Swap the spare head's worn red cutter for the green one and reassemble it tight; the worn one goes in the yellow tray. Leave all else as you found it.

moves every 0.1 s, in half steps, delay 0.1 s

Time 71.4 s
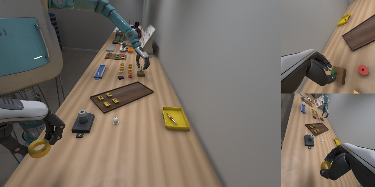C532 R454567302500600500567500574029t516524624i521567625m504570625e375490274 L510590484500600500412500548024t515473624i521434626m504433625e434503516

L500510500t500496500i500506500m500505500
Lt500497500i500506500m500505500
Lt500497500m500505500
Lt500496501m500505500
Lt501500500i500502499m500501500
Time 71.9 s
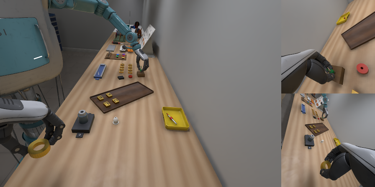C532 R454567302500600500567500574029t516524624i521567625m504570625e375490274 L510593484500600500412500548011t515468624i521442626m504441626e434505516

Lt501496498i500505498m500501499
Lt501491496i499508497m500501498
L500494500t501489496i499508497m500502498
L500486500i499508497
L500474500i500509497m500501500
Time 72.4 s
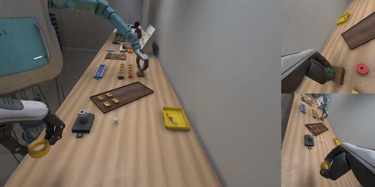C532 R454567302500600500567500574029t516524624i521567625m504570625e375490274 L510593484500600500412500548007t515466623i521443625m504445624e434505516

L499468496t502491498
L494458485
L489448472
L480438456
L473432437t503491498i498510497m500501500
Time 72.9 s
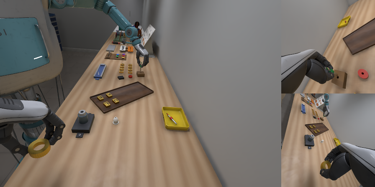C532 R454567302500600500567500574029t516524624i521567625m504570625e375490274 L509583481500600500412500547006t514465623i522443626m504445624e433495516

L465440422500504502500
L462460409500512502500
L458480401500516500500
L456494400498516500500
L455498398498516500500
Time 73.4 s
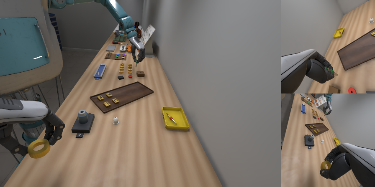C532 R454567302500600500567500574029t516524624i521567625m504570625e375490274 L500571460500600501416500554005t514465624i521443626m504446624e433488516

L457500397498516500500
L458498399500516500500
L458500399500516500500
L457498397500516500500
L457498397500518500500
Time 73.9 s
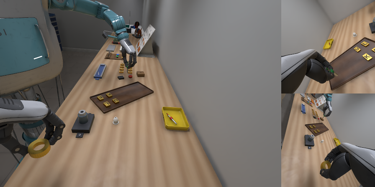C532 R454567302500600500567500574029t516524624i521567625m504570625e375490274 L489570434500600500424500565005t514465624i521443626m504446624e436515513

L455500398500518500500
L455500398498516500500
L455500398498516500500
L457498397500516500500
L458498399500516500500
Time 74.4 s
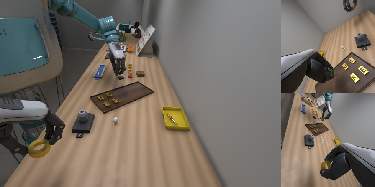C532 R454567302500600500567500574029t516524624i521567625m504570625e375490274 L478570407500600500434500576005t514465624i521443626m504446624e443539495

L458498399500516500500
L455500398500516500500
L455500398500516500500
L456498400498516500500
L458498399498516500500
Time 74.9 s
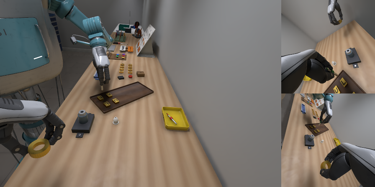C532 R454567302500600500567500574029t516524624i521567625m504570625e375490274 L466570381500600500446500584005t514465624i521443626m504446624e450549468

L459500405500516500500
L464500416500514500500
L471506435498510500500
L480516456498508500500
L490522476
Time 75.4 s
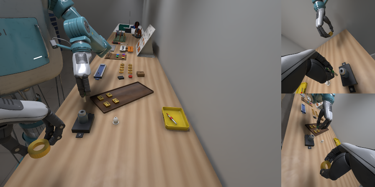C532 R454567302500600500567500574029t516524624i521567625m504570625e375490274 L456570358500600500457500590005t514465624i521443626m504446624e451551446

L496522491
L500516498
hold
hold
hold
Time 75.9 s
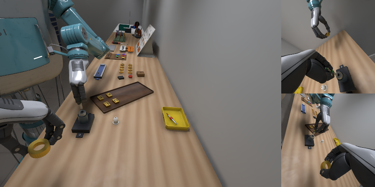C532 R454567302500600500567500574029t516524624i521567625m504570625e375490274 L455574354500600500459500591005t514465624i521443626m504446624e449553445

Li500511496
hold
hold
L500502500
L500506500496500501500
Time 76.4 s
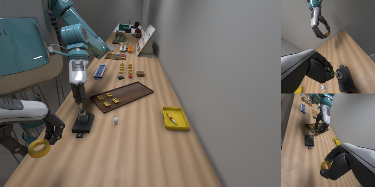C532 R454567302500600500567500574029t516524624i521567625m504570625e375490274 L455574355500600500459500591005t514465624i522444626m504446624e449553445

L502510500492500502500
L502512500492500502500e498504517
Rt499513497i500495499m500492498 L502512500494500501500
L502512500496500501500
L500512500
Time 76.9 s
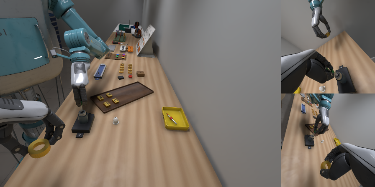C532 R454567302500600500567500574029t516524624i521567625m504570625e375491274 L455577354498600494459504591005t514465624i522444626m504446624e448554448

L500512500
L500512500t504490497
Rt500512497m500492497 L500512500
L500510500
Rt500511497 L500510498
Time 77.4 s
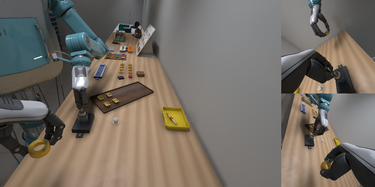C532 R454567302500600500567500574029t515524624i521567625m503570626e375491274 L456580354498600494459505591005t515465624i522444626m504446624e447555449

Ri500496499 L500512498
Rt500512497 L498512500
Rt501514497i500495499 L500512500
Rt501515497i500494499 L500512500
L500512500
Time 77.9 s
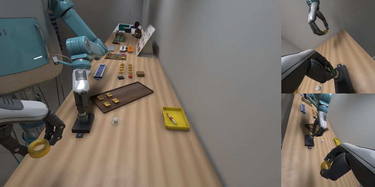C532 R454567302500600500567500574029t515524624i522566625m503570625e375491274 L456583354498600494459505591005t515465624i522444626m504446624e446556449

Rt500514497 L500510500
Rt500513497i499495499 L500508500
Rt500511498i499496499m501493498
Rt500510498m501494498
Rt500509498i500497499
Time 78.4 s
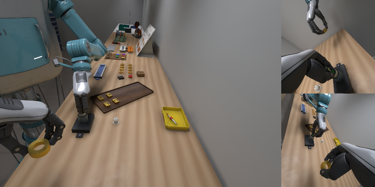C532 R454567302500600500567500574029t516524624i521566626m503570625e375490274 L456585354498600494459505591005t515465624i522444626m504446624e445556450

hold
Rt500508498 Lt503493498i498509497
Rt500509498 Lt501498499i499503499
Rt500511498i499496499m500493498 Lt500501500i500499500m500499500
Rt500513497i499495499 Lt500501500i501499500m500498500
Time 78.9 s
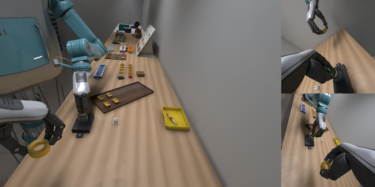C532 R454567302500600500567500574030t516524624i522566625m504570625e375491274 L455585354498600494459505591006t515466624i521443626m504446624e445556450

Rt500514497 L500500500t500502500i501498500m500497500
Lt500502500i500498500m500497500
Rt500513497 Lt500506500i500493499m500493500
Rt500511498 Lt501507500i499490499m500490501
Lt501505500i499492499m500491501
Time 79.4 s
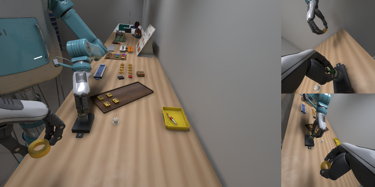C532 R454567302500600500567500574029t516524624i521567626m503570625e375491274 L455585354498600494459505591016t515470624i522438626m504441624e445556450

Rt500510498i500496499m501493498 Li499496500m500494501
hold
Rt500509498i500497499m501494498
hold
Rt500508498
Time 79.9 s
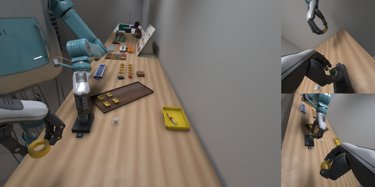C532 R454567302500600500567500574030t516524624i521566625m504570625e375491274 L455585354498600494459505591026t515474624i521432625m504433625e445556450

Rt500509498 L500498500t500503500i500497500m500496500
Rt500511498 L500490500
Rt500513497i499495499m500493498 L500478500
Rt500514497 L500466500
Rt500513497 L500454500
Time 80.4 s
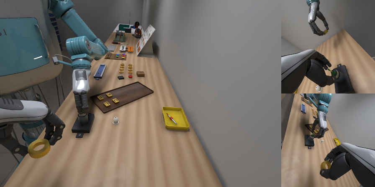C532 R454567302500600500567500574029t516524624i521566625m504570625e375491274 L456582354498600494459505591032t515477624i521430626m504429625e446556449

Rt500512497 L507440502
L519436503
L550458510502500500500
Rt500511498i500496499m501493498 L579488517506500499500
L598508520506500499500
